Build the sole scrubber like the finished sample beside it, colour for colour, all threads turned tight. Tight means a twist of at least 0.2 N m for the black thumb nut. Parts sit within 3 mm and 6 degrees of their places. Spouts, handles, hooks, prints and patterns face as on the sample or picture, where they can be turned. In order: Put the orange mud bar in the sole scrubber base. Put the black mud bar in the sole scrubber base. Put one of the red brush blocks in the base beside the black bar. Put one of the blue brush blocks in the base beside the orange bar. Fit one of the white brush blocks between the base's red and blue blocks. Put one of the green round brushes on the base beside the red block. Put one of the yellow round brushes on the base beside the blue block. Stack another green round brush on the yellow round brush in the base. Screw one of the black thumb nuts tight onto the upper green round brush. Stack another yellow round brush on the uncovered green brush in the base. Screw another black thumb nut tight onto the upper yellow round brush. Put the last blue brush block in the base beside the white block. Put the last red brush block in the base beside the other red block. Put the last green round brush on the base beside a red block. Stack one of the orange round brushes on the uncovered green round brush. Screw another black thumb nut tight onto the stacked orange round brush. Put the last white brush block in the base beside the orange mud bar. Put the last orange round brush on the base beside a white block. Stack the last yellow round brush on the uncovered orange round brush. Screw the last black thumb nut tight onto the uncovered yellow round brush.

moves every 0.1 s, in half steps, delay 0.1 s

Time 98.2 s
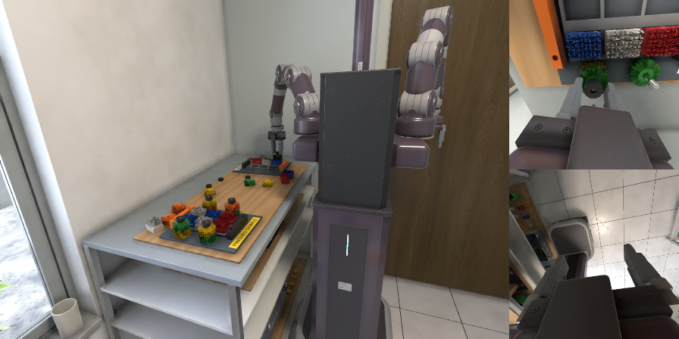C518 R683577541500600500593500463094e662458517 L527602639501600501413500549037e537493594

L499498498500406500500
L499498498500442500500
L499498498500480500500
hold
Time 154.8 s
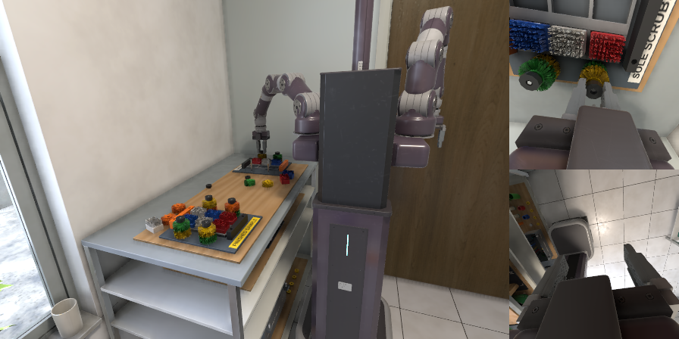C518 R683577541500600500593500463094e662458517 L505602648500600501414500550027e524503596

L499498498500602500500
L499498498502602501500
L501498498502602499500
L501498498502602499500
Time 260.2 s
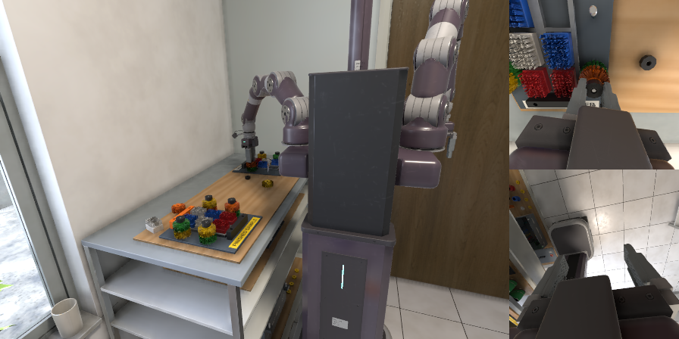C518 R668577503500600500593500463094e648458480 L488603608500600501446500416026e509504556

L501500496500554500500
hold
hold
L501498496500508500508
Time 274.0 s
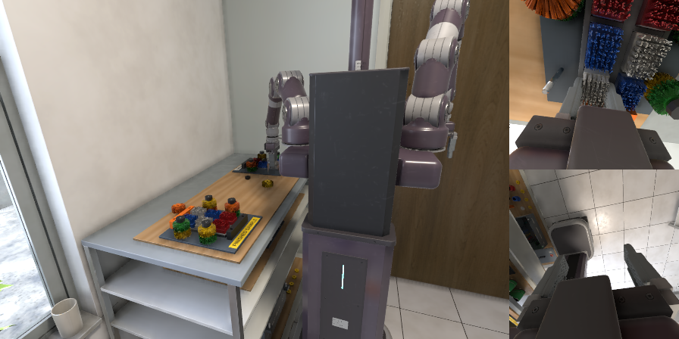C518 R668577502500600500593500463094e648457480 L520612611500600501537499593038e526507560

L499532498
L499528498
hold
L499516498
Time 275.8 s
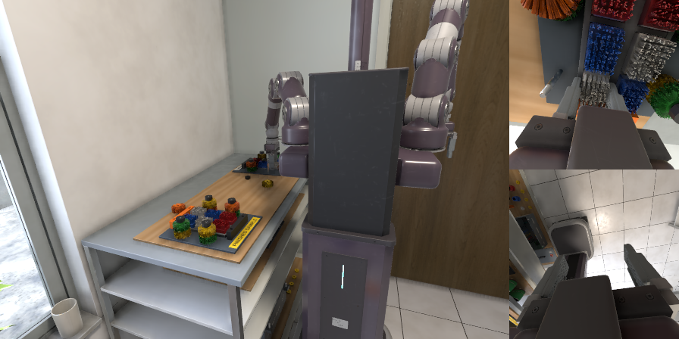C518 R668577503500600500593500463094e648457480 L520613611501600501537499593043e526508561

L497434497501498502500
L486418481500492500500
L472416466500486500500
L455430448498478501500
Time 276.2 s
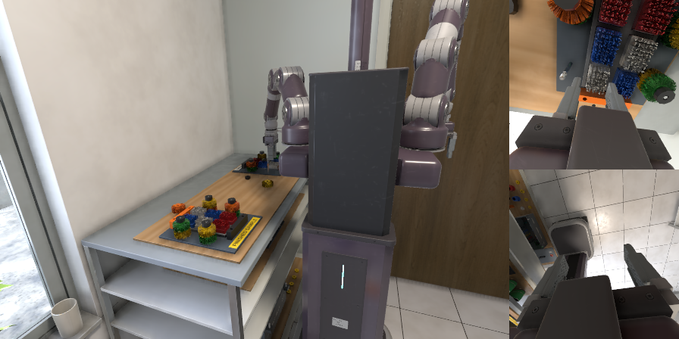C518 R668577503500600500593500463094e648457480 L517599608500600501533499594043e525498557

L440452432498472501527
L434472425498468499500
L431486422498466499500
L430494420498464501500
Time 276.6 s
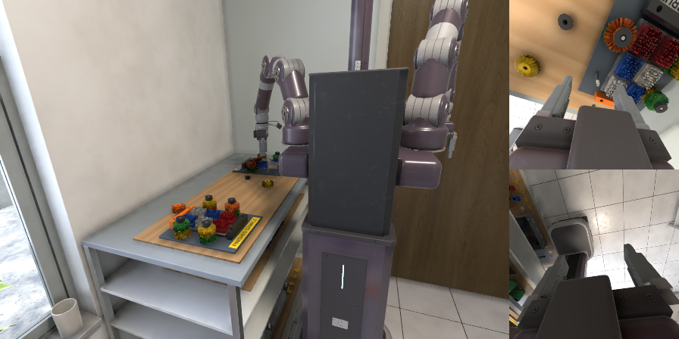C518 R668577503500600500593500463094e648457480 L504590594501600501512499599070e519485547

L430498420498464501500
L430498420498466501500
L430498420498466501500
L430498418498466501500
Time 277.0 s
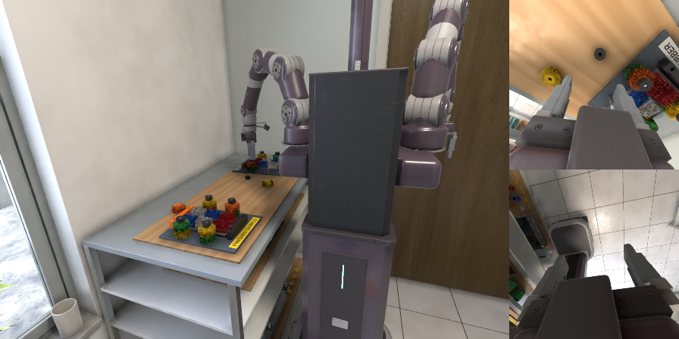C518 R668577503500600500593500463094e648458480 L489590577501600501485499599070e511480538

L428500418499466502500
L428500420499464502500
L430498420498464501500
L430498420498466501500
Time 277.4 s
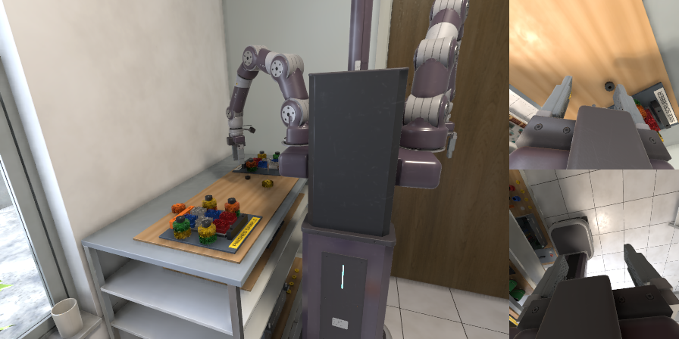C518 R668577503500600500593500463094e648458480 L473590560501600501460499591070e502478529

L430500420499466502500
L430500420499466502500
L430498420498466501500
L428498420498464501500
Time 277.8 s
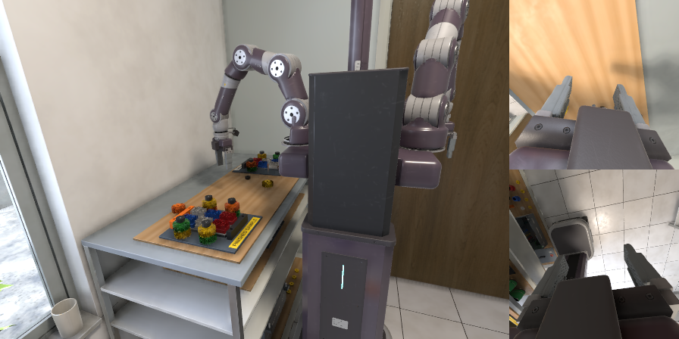C518 R668577503500600500593500463094e648458480 L457590543501600501438500578070e493478519

L428500420498464501500
L430500420499466502500
L430500420499466502500
L428500420498466501500
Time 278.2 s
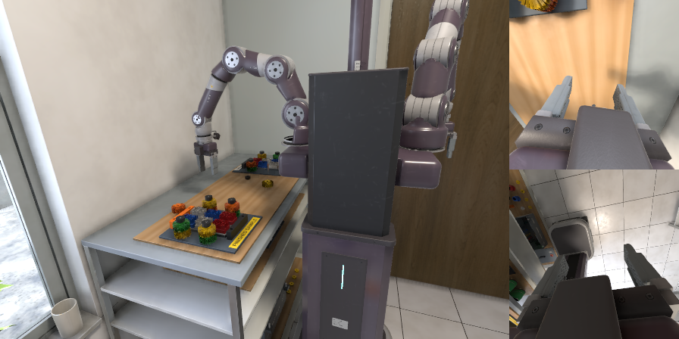C518 R668577503500600500593500463094e648458480 L441590525501600501419500559070e485480510

L428502420498466501500
L431512422499466502500
L434524425499466502500
L440542432499470502500
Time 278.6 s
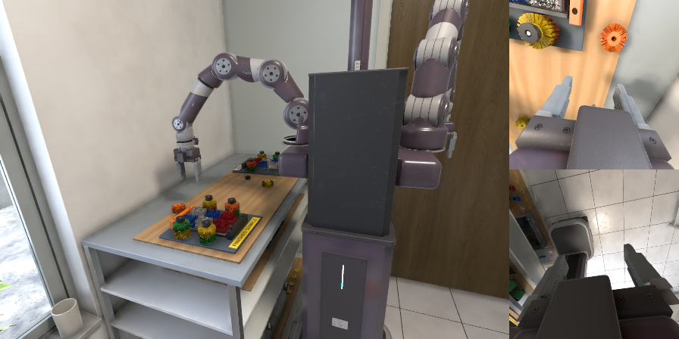C518 R668577502500600500593500463094e648458480 L426592508501600501407501536070e476486500

L449560443499474502500
L470564465499484502500
L487554483499492502500
L496530493
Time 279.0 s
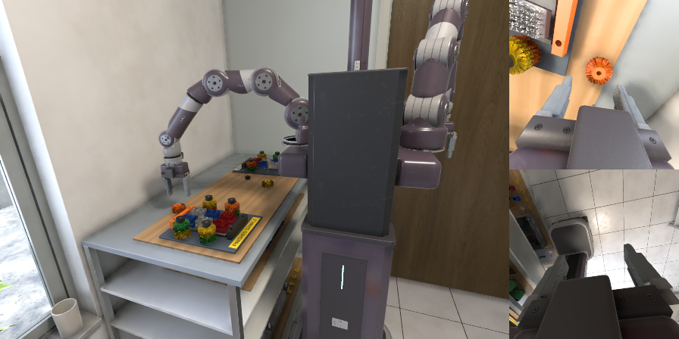C518 R667577502500600500593500463094e648458480 L417604498501600500402501521070e467499494

hold
hold
hold
hold
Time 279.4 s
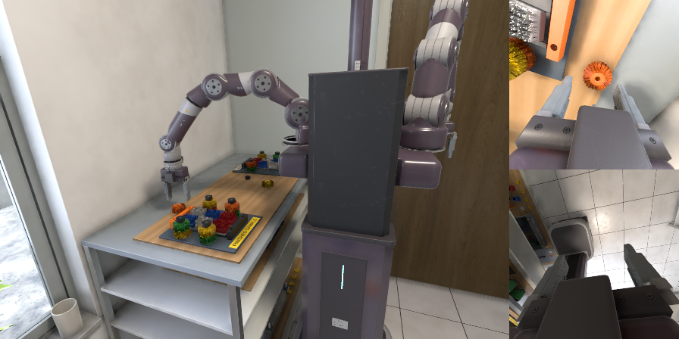C518 R668577502500600500593500463094e648458480 L416607498500600500402500520070e466502494

hold
L495508497
L489520497
L491538498
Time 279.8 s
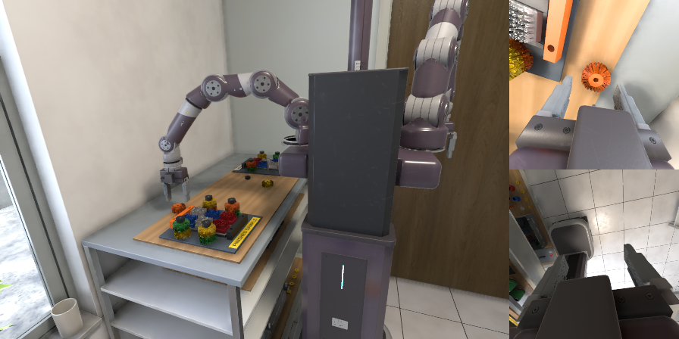C518 R668577502500600500593500463094e648458480 L415608498500600500402500520070e466503494

L498552499
L502538499
L502516499
hold
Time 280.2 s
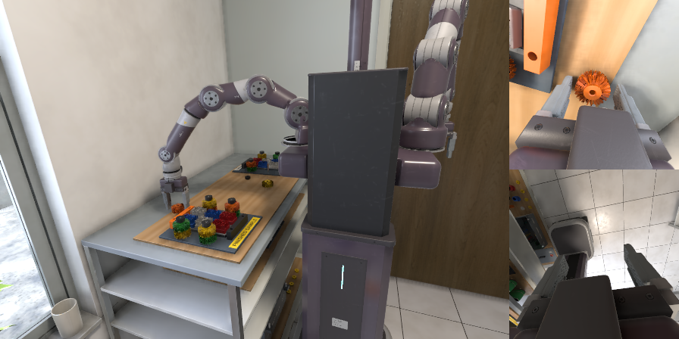C518 R667577502500600500593500463094e648458480 L414617497500600500402500520070e463511494

hold
L502498501500500500495
hold
L502500499500500500495
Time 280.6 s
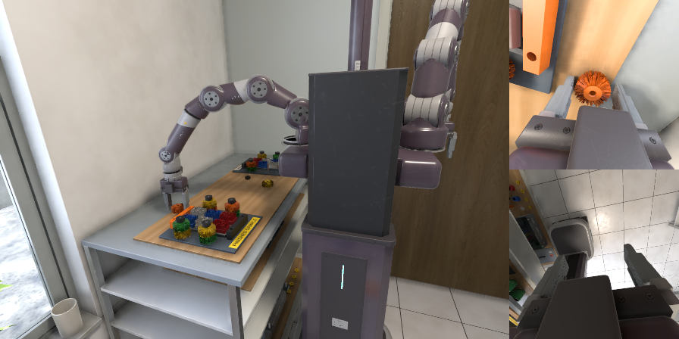C518 R668577502500600500593500463094e648458480 L414617498500600500402500520065e463511494

hold
L502498499500500500495
L502496499
L502498499500500500495
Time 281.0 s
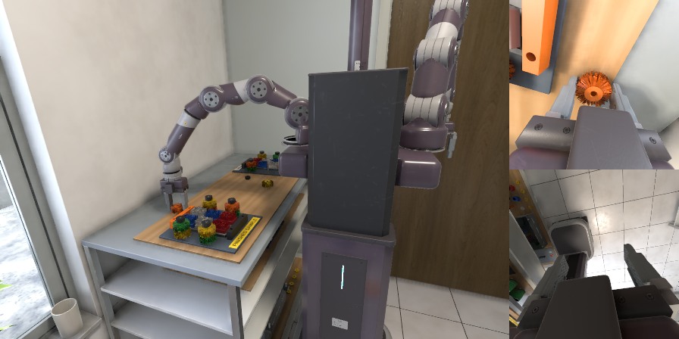C518 R668577502500600500593500463094e648458480 L414618497500600500402500520055e463511494

L502498499
L502498499500500500495
L502498499500500500504
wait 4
L504496501
hold
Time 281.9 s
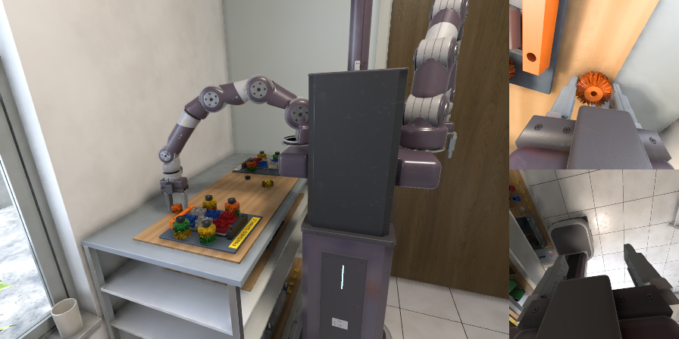C518 R668577502500600500593500463094e648458480 L414618497500600500402500520054e463511494

hold
hold
L502468501
L505434505
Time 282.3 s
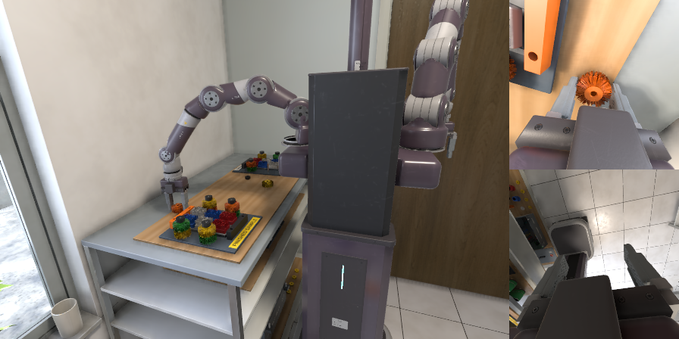C518 R668577502500600500593500463094e648458480 L415617498501600500402501520054e463511494

L519414517
L534412534
L549428551
L563448564
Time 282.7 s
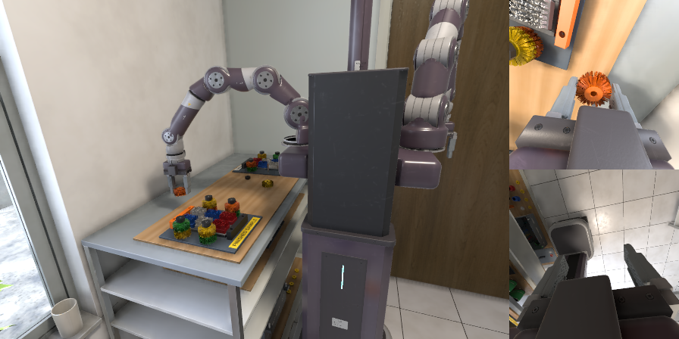C518 R668577502500600500593500463094e648458480 L420599503499600500402499520054e469496496

L572468572
L575484575
L575492575
L576496574
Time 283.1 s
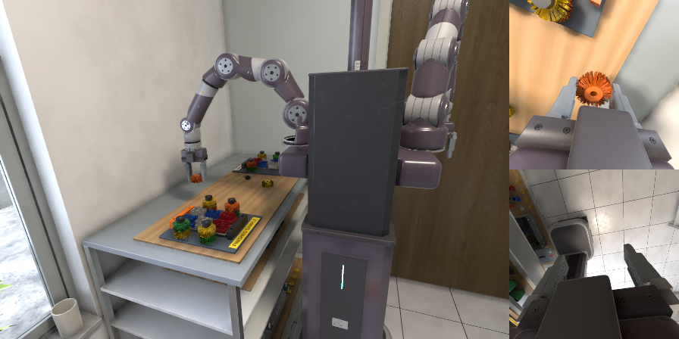C518 R668577503501600500593500463094e648457480 L435594519500600499402500520054e478485504

L577498576
L575498577
L576498574
L576498574
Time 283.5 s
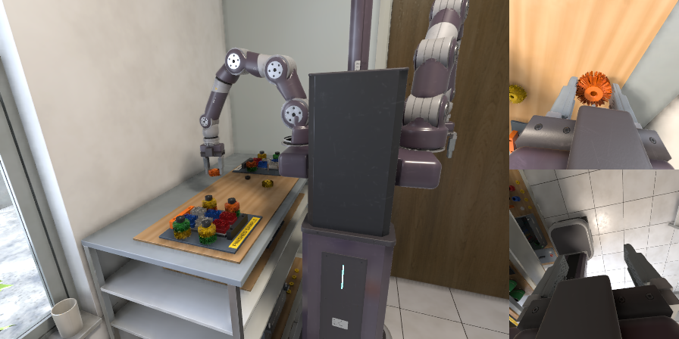C518 R668577503500600500593500463094e648457480 L451593536500600499402500520054e487481514

L575498577
L575498577
L576498574
L575498575
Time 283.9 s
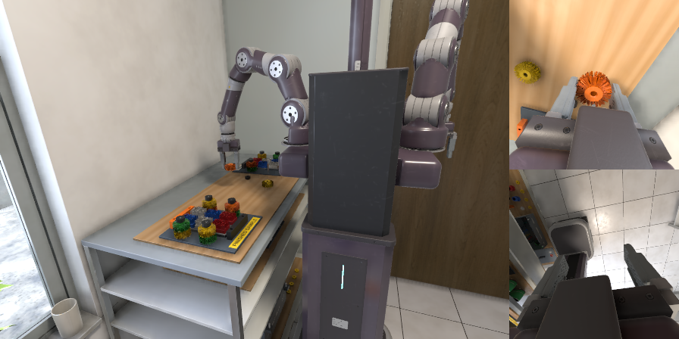C518 R668577503500600500593500463094e648457480 L468593553500600499402500520054e496480524

L575498577
L575498577
L575500575
L575500575
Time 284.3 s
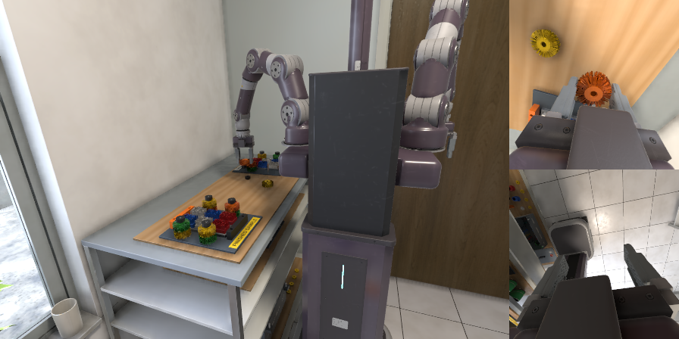C518 R668577503500600500593500463094e648457480 L484593570500600499402500520054e505480534

L573498575
L575500575
L575502575
L572504573
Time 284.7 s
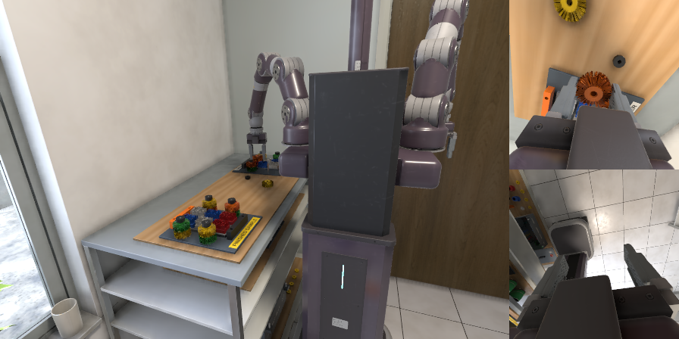C518 R668577503500600500593500463094e648457480 L500594586500600499402500520054e514483543

L560508560
L543510542
L523506523
hold
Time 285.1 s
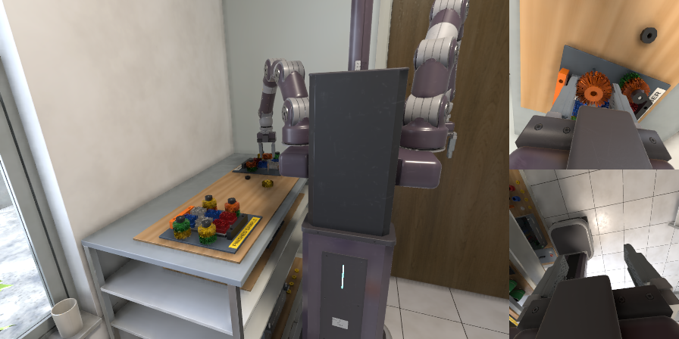C518 R668577503500600500593500463094e648457480 L512596598501600500402501520054e522489550

hold
hold
hold
hold
L499498498
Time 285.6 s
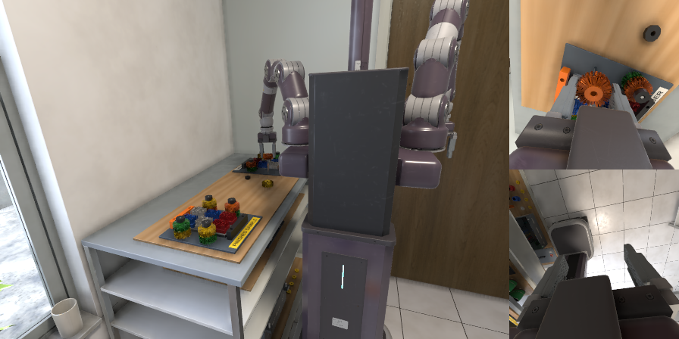C518 R668577503500600500593500463094e648457480 L512596599501600500402501520054e522489551

hold
L497498497
hold
hold
hold
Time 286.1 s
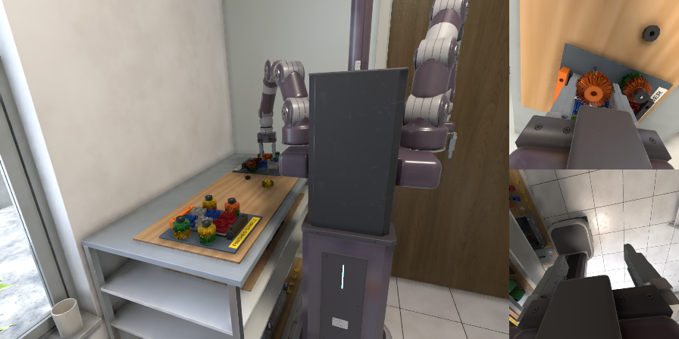C518 R668577503500600500593500463094e648457480 L512596598501600500402501520054e522489551

L499502498
L499508496
L499510496
L499508498
L499510498
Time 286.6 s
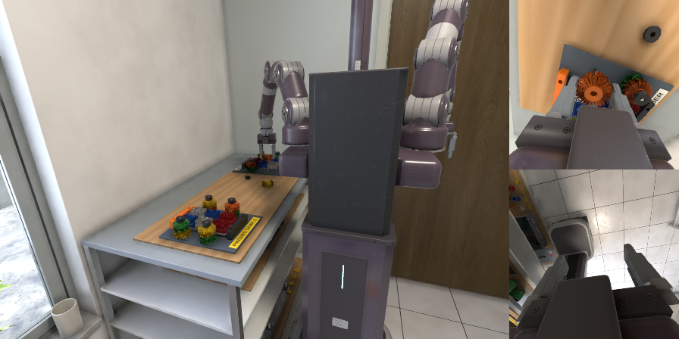C518 R668577503500600500593500463094e648457480 L512598598501600500402501520054e521490551

L501514498
L501532498
L499552498
L499560498
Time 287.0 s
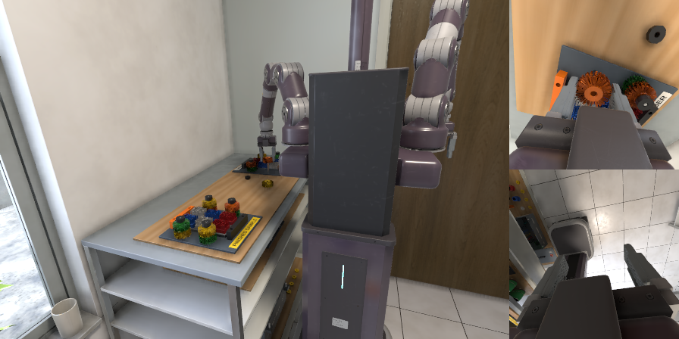C518 R668577503500600500593500463094e648457480 L512603598501600500402501520054e521494553

L499556498502500501500
L499536498
L501518498
hold
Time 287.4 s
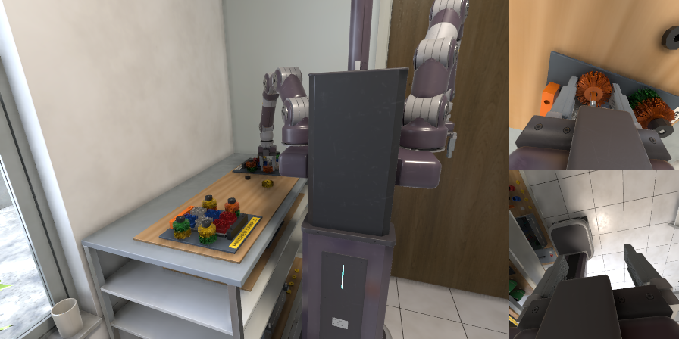C518 R668577503500600500593500463094e648457480 L511614598500600500402500520054e520502556

hold
hold
L499500498500500500510
L499500498500500500506
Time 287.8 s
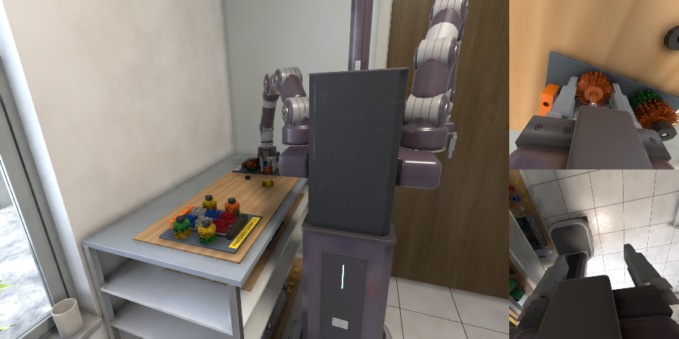C518 R668577503500600500593500463094e648457480 L512615598500600500402500520054e520503557

hold
hold
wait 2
L501470498
L500442492500502500500
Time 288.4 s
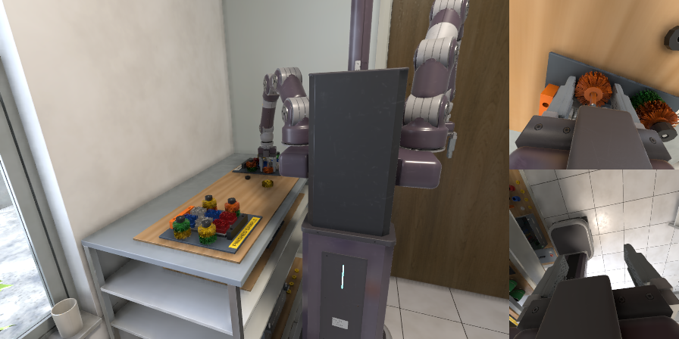C518 R668577503500600500593500463094e648457480 L511615598500600500402500520060e520503557

L498438463500512500500
L496448433500522500500
L495466414500528500500
L494482404500532500510
